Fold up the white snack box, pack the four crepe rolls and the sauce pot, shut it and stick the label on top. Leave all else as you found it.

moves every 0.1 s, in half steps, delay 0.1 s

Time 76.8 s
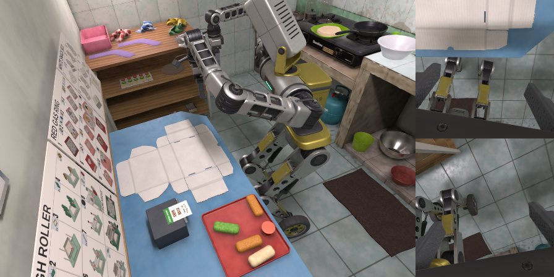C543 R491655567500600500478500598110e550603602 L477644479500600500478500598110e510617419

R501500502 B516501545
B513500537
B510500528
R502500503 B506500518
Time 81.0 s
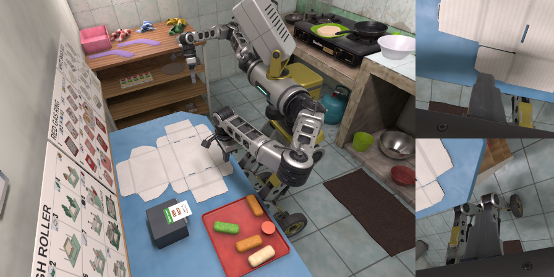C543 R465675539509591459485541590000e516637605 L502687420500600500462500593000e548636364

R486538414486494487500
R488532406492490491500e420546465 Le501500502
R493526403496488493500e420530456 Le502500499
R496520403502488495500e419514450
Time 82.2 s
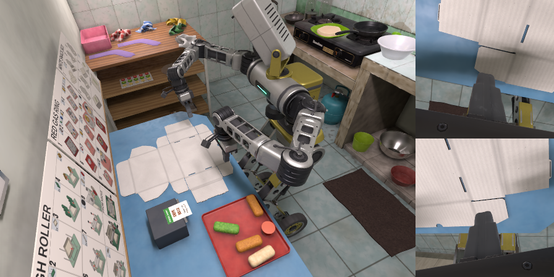C543 R463688491518596480466525590000e474635570 L503688420500600500462500593000e548636364

R487500485520498519500e489448456
R488500491518498515500e493456458
R486500496514500513500e497462467
R488498500511500512500e500470475
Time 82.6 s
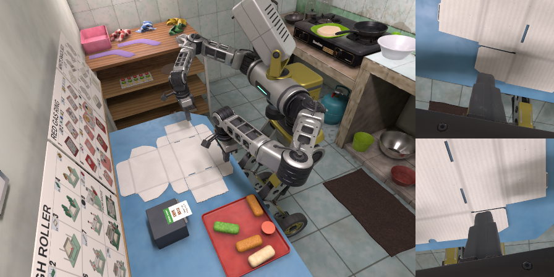C543 R460688488506600494462507592000e472624561 L502687420500600500462500593000e548636364

R491496500509500508500e501478481 L500500500
R496498500505500504500e500488488
hold
hold
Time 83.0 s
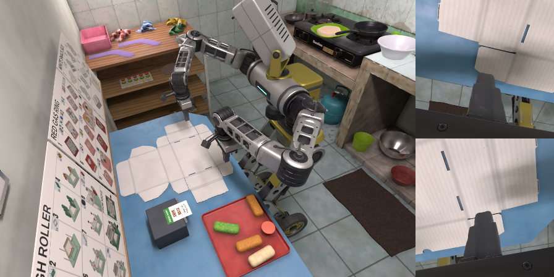C543 R458687488500600500462500593000e472621558 L502687420500600500462500593000e548636364

hold
R502530499 L502530499
R502560499501500502500 L503560501
R502576499 L503576501e497526499
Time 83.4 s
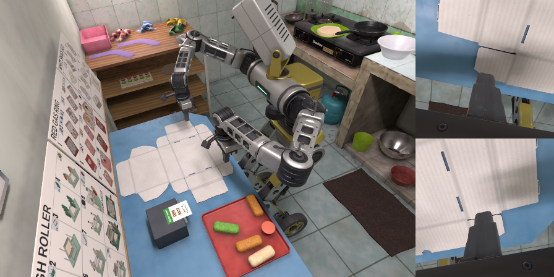C543 R458694488500600500462500593000e471624558 L503694420500600500462500593000e548639364

R502574499 L504574500
R502558499 L503558501
R502540499 L501538502
R500520500 L500520500
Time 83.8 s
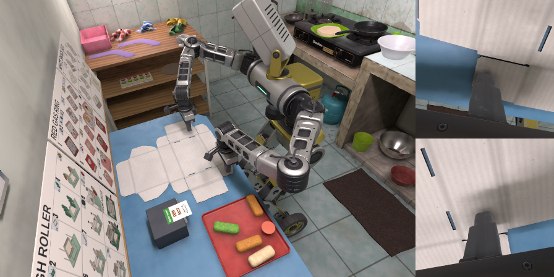C543 R459706488500600500462499593000e469629556 L503706420500600500462500593000e547643363

hold
hold
R500512500 L502512499
R501512502 L501510502
R501512511 L501510511
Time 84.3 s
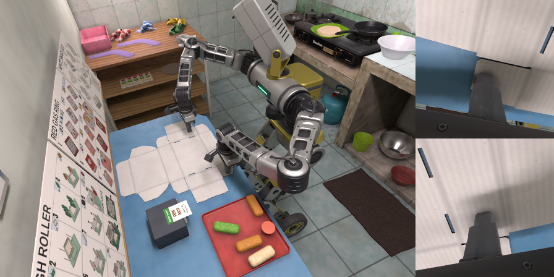C543 R459706488499600500462500593000e469629556 L503706420499600500462500593000e548643363

R502512524e507498521 L499510523
R502512540 L498510538
R500512548 L498510545
R500512553503502498500 L497510548502502499500
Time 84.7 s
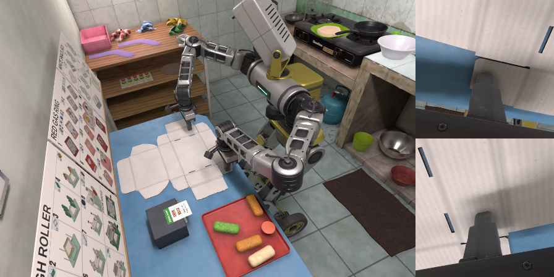C543 R459706495499600499462501593000e471629562 L503706427500600499462501593000e542643366

R501512555 L495510549
R501512555503502498500 L497510548502502499500
R501512550502502499500 L498510545
R501512546502502499500 L498510538
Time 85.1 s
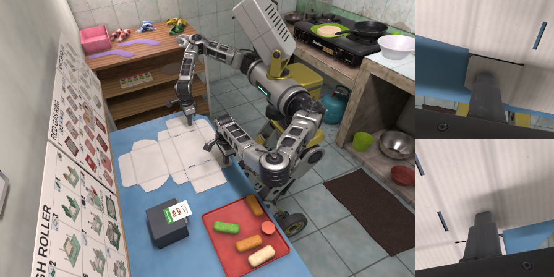C543 R459706505499600499464500593000e475631571 L502706436500600500464500593000e534644371

R500512537 L498510533
R502512524 L498510522
hold
hold
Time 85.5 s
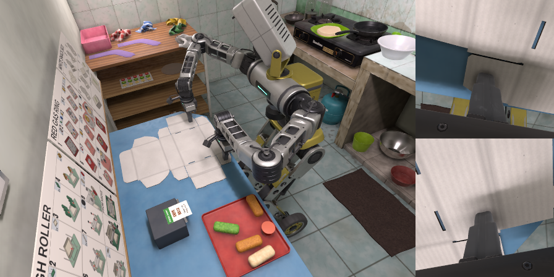C543 R459706508499600499464500593000e477632575 L502706439500600500464500593000e531644374

hold
R504492500
R513478502503498498500e503482498
R533478539
R552494581500498500500
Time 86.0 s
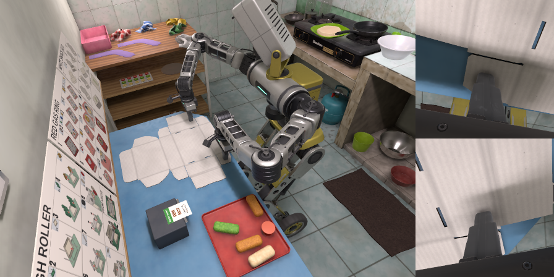C543 R463702511500600501463499593000e480630579 L502706439500600500464500593000e531644374

R544516569 L499510503500502500500
R524528530
R511522499
R507508484
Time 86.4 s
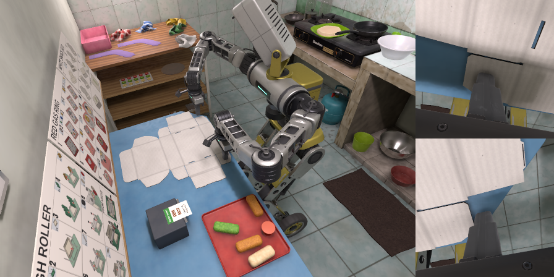C543 R469706520500600500463500593000e487635588 L502706439500600500464500593000e531644374

R507502480
R506500483
R506490483
R505476481495500498500
